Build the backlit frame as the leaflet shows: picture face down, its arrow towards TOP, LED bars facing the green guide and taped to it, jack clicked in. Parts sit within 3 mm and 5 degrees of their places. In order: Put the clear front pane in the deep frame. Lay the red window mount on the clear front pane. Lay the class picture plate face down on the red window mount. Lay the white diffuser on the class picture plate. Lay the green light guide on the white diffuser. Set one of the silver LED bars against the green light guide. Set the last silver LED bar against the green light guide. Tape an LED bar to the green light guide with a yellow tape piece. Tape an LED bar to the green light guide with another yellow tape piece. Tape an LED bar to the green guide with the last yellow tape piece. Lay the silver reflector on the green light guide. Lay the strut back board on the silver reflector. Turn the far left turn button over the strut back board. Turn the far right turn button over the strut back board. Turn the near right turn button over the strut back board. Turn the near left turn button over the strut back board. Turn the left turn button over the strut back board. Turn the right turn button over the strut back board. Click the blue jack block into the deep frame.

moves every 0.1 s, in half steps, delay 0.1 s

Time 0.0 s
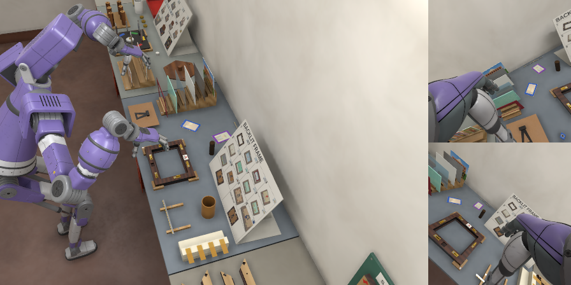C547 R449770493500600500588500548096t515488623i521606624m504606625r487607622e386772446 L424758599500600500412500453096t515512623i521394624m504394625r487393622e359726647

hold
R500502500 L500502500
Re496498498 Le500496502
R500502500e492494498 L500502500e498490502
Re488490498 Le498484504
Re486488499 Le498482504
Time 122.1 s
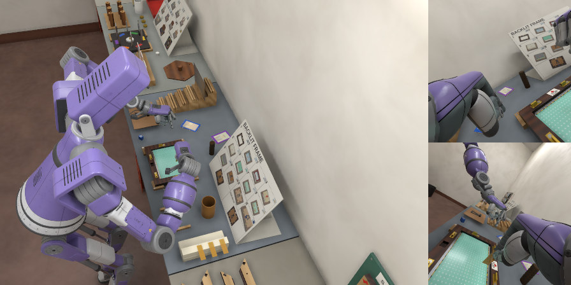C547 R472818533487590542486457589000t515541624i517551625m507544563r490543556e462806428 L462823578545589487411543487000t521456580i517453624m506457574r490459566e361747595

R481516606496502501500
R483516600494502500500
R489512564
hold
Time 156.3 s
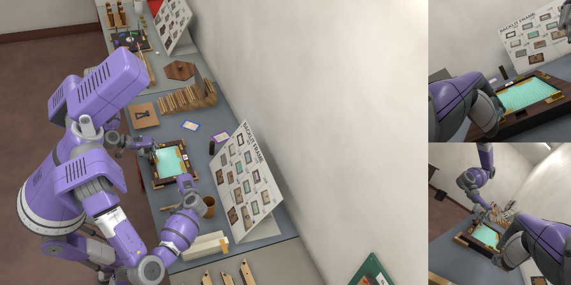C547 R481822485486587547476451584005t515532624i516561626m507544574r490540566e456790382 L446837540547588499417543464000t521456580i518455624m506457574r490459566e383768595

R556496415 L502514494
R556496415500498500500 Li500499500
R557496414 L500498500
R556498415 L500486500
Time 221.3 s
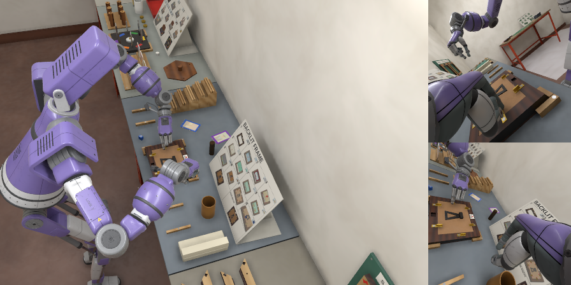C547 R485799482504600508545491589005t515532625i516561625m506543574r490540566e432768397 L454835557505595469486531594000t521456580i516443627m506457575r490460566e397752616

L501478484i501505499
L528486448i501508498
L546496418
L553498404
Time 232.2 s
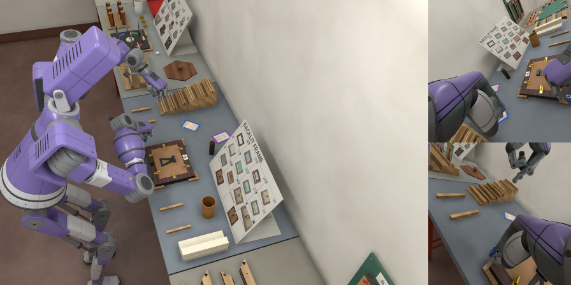C547 R433826558501600508576494565002t516535624i516559626m506545563r490542556e438803468 L447799596509600496411510545000t521456580i517452625m506457575r490460566e351745626

R536502411496538501500e497510444
R535514406494536500500e495508437
R533522412492536497500e492508441
R527522431492530497500e492506455
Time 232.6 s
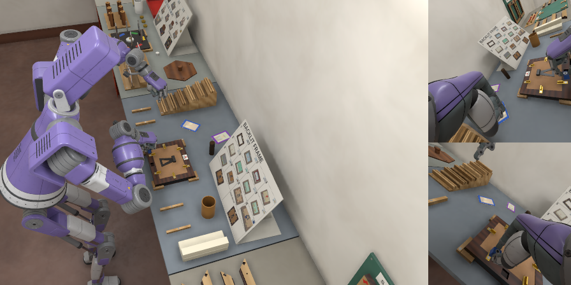C547 R441827538503600505591495542002t516535624i516559626m506545563r490542556e437804455 L447799596509600496411510545000t521456580i517452625m506457575r490460566e351745626

R514514465
R503504491498504499500
hold
hold
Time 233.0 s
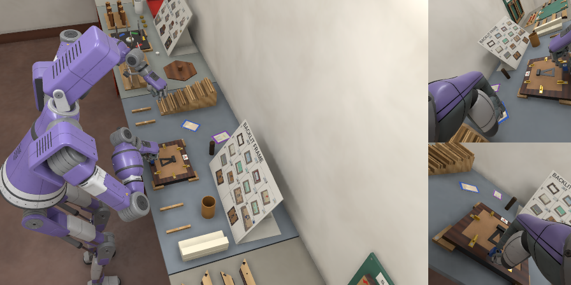C547 R443829531504600502595496532002t516535624i516559626m506545563r490542556e436805452 L447799596509600496411509545000t521456580i517452625m506457575r490460566e351745626

R500512500496506499500
R501520498497510497500
R500518500
R500512500
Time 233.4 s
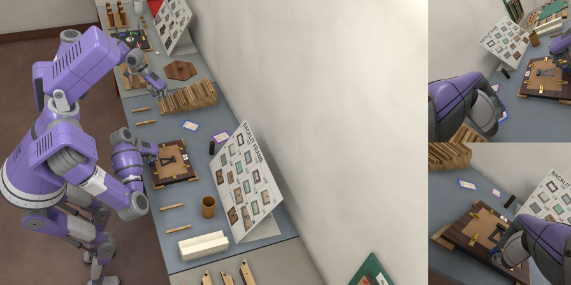C547 R443832531505600501596495528002t516535624i516559626m506545563r490542556e435806453 L447799596508600496411509545000t521456580i517452625m506457575r490460566e351745626

R500508500
R500508500
R500508500
R500508500
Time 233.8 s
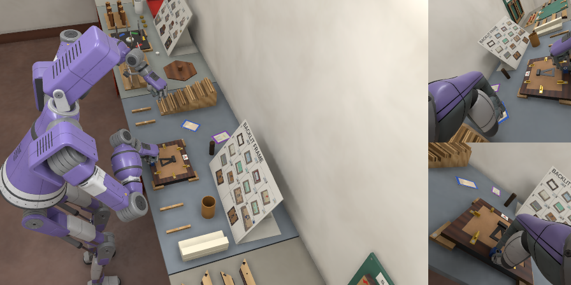C547 R443834531505600501596495528002t516535624i516559626m506545563r490542556e434806452 L447799596509600496411509545000t521456580i517452625m506457575r490460566e351745626

R500506500
Rt503511497m500500499r500501499
hold
hold
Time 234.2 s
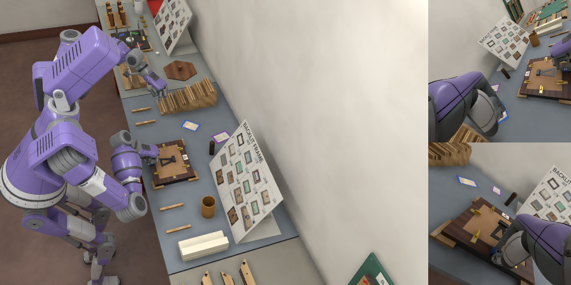C547 R443835531505600501596495528002t516535624i516559626m506545563r490543556e434807452 L447799596509600496411509545000t521456580i517452625m506457575r490460566e351745626

R500502500t503520492i503480492m500500501r500499501
R500504500t505533484i506468483m500500502r500499502
R500506500t506539478i508462477m500500501r500500501
R500510500
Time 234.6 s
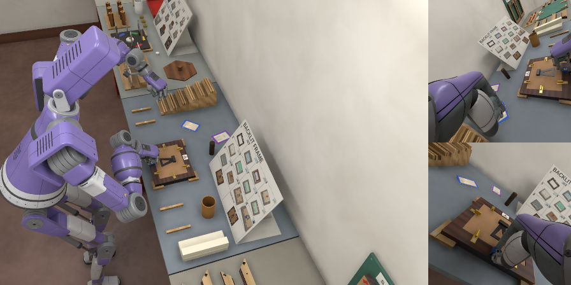C547 R443835531505600501596495528000t516536624i516558625m506545564r490542557e434807452 L447799596509600496411509545000t521456580i517452625m506457575r490460566e351745626

R500512500m500500499
R500514500r500500499
R502518501
R502522501
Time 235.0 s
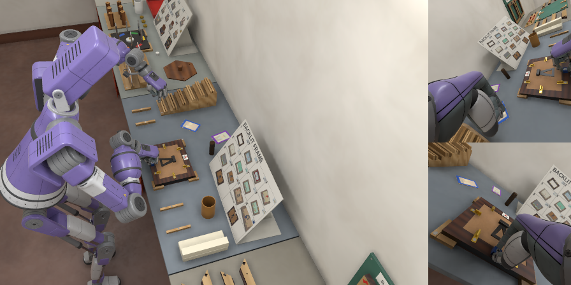C547 R443835531506600501596494528000t516537624i516559625m506545563r490543556e434807452 L447799596509600496411510545000t521456580i517452625m506457575r490460566e351745626

R501524498t505538479
R501526498
R500530500
R500532500
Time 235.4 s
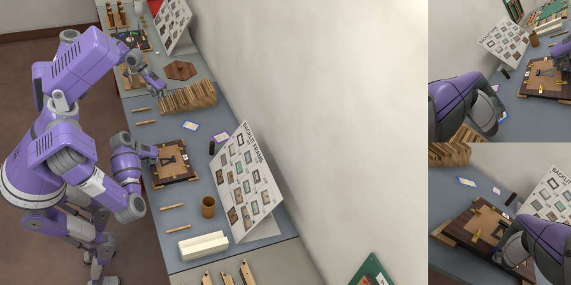C547 R443836531506600502596493528000t515537624i516558625m506545563r490543556e433807452 L447799596509600496411510545000t521456580i517452625m506457575r490460566e351745626

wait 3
R503522499
R503514499
R500508500
R500504500497500501500e507496504
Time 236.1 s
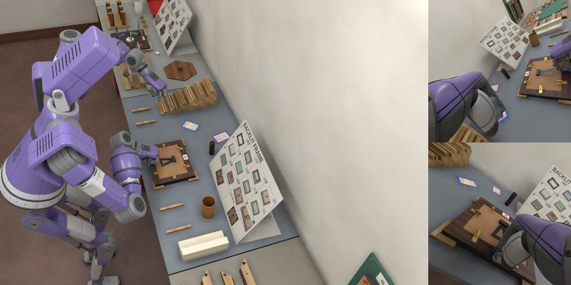C547 R443835531506600501596494528000t515537624i516558625m506545563r490543556e434807452 L447799596508600496411509545000t521456580i517452625m506457575r490460566e351745626

R502500501
R502498501
R500496500
R500496500
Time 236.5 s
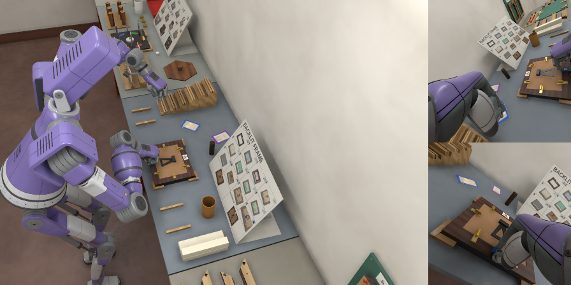C547 R443835531505600500596495528000t515536624i516558625m506545563r490543556e435807452 L447799596509600496411509545000t521456580i517452625m506457575r490460566e351745626

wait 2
R500500500t502521492i504479491
Rt500499500i500499500
R500500500i500501500
Rt500499500i499502500
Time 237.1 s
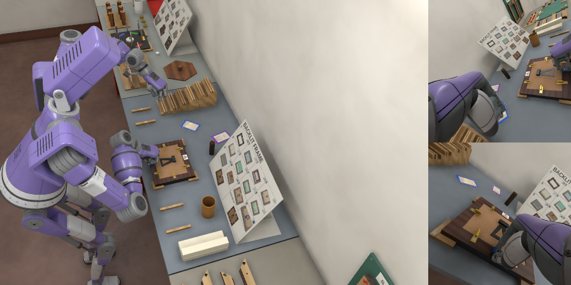C547 R443835531505600501596495528003t515534624i516559626m506545563r490543556e435806452 L447799596509600496411509545000t521456580i517452625m506457575r490460566e351745626

Rt500499499
Rt500498499i499502499
Rt500491500i499508500m500500502r500499504
Rt500489501i500511500m500499507r500498506
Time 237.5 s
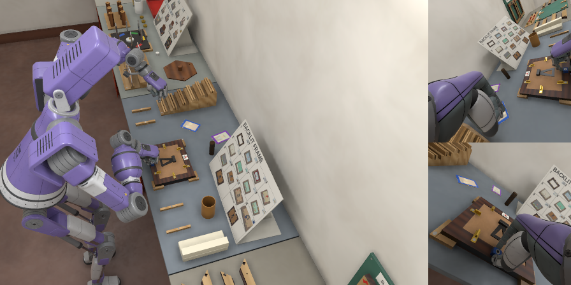C547 R443835531505600501596495528008t515531623i515563625m506545563r490543557e435806452 L447799596509600496411509545000t521456580i517452625m506457575r490460566e351745626

R500496500i500508500m500500505r500497507
R500486500t500496500m500500503r500499505
R500464500t500499500m500500505r500500504
R501448498500498500500
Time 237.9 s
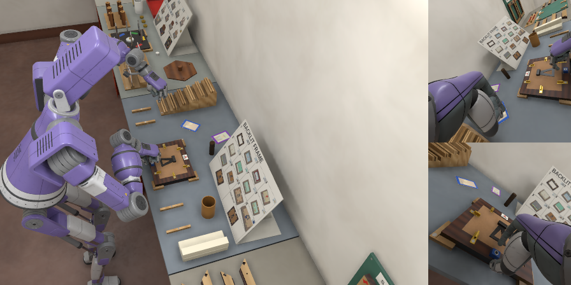C547 R443831531505600501596495528020t515523624i515571625m506544570r490540564e435806454 L447799596509600496411509545000t521456580i517452625m506457575r490460566e351745626

R512456489499486502500m500499504r500500502
R525472477501472503500m500500502
R543472459502466501500e535456415
R558466445502468501500e534442397
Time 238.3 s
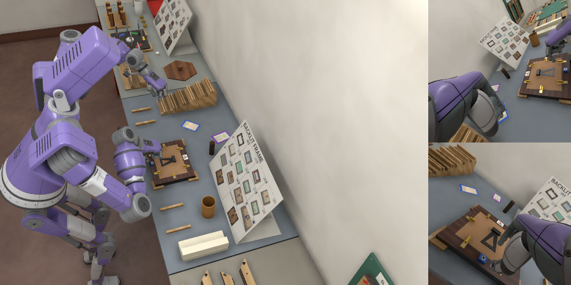C547 R449823526504600502590495544020t515522624i515572625m506543574r490540566e441800444 L447799596509600496411510545000t521456580i517452625m506457575r490460566e351745626

R565462437503472503500e524436390
R566462433503472503500e513432391
R565460431502472501500e504426394
R561458432503472499500e492422403
